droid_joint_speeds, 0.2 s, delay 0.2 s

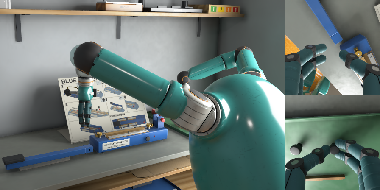R joints 114 89 -107 113 98 -67 62, 444 -341 26, 0 -2 -100, 95 -31 1, 6, tips 0 -12 145, 12 12 146, -12 11 146. L joints 133 66 -110 91 -62 77 -11, 534 216 151, 0 0 -100, 58 -81 0, 23, tips 0 21 145, 12 -19 147, -12 -19 147. Torso joints 433. Base. Camera -426 1056 578, 61 -75 -24, -77 -64 2

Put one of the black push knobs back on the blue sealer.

[0.02, 0.01, 0.01, 0.00, 0.01, -0.03, -0.01, 1.00, 0.000, 0.009, -0.009, 0.000, -0.007, -0.007, 0.000, -0.008, -0.003, 0.00, 0.00, 0.00, 0.00, 0.00, 0.00, 0.00, 0.82, 0.000, 0.000, 0.000, 0.000, 0.000, 0.000, 0.000, 0.000, 0.000, 0.000, 0.000, 0.000, 0.00]
